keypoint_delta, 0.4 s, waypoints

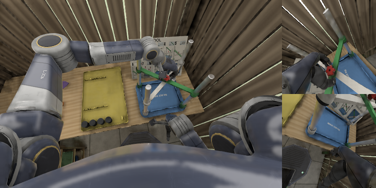R 153 639 90, 3 92 -40, 16 39 91, 96, tips 15 -12 123, 21 106 124, 4 106 125, -13 107 122, -28 104 102. L 141 498 345, -1 100 0, -96 -1 -27, 45, tips 15 -17 124, 24 -77 125, 6 -77 126, -10 -41 63, -21 -40 58. Base. Head -6 64. Camera 1565, 0 90 44, 100 0 0

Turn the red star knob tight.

R500500500 L501500500525501468474501529t500500500i500500500m500501500r500501503l500501501 B500500500 E501499
